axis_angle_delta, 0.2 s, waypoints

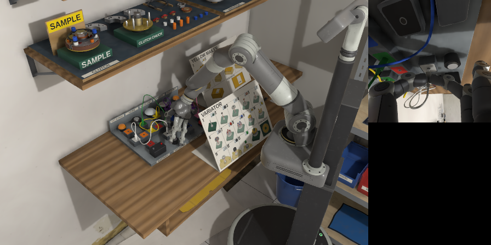R 651 113 928, 32 45 -83, -82 58 -1, 4, tips 0 -17 159, 30 103 174, 0 10 161, -30 94 177. Base. Camera -122 1311 2116, 39 -68 -63, -87 -49 -1

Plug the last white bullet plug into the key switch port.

position: -0.1 0.0 -0.3; gripper: 0.0; thumb: 0.0 1.0 -0.7; index: 0.0 0.4 -0.3; middle: 0.0 -1.5 -0.9; ring: 0.0 0.0 0.0
